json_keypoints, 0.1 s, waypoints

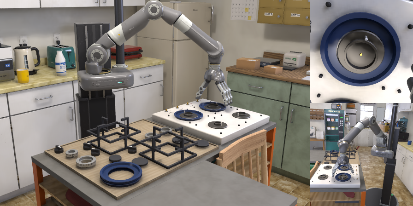R 317 593 95, 0 1 -100, 83 56 1, 152, tips 0 -96 174, 30 93 176, 0 94 176, -30 94 176. Base. Camera 1930 -376 645, -89 34 -30, 36 93 0
{"arm": {"points": [316.6, 592.4, 214.7, 245.4, 545.1, 94.3, 388.5, 641.0, 95.2], "thumb": [0.0, -96.3, 173.9], "index": [30.3, 93.3, 176.2], "middle": [0.0, 93.5, 176.1], "ring": [-30.3, 93.5, 176.1]}, "base": [0.0, 0.0, 0.000]}

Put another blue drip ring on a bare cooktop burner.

{"arm": {"points": [317.1, 593.0, 262.5, 245.6, 545.0, 142.5, 388.3, 641.5, 142.5], "thumb": [0.0, -96.8, 173.7], "index": [30.3, 92.8, 176.1], "middle": [0.0, 93.8, 175.9], "ring": [-30.3, 93.0, 176.1]}}
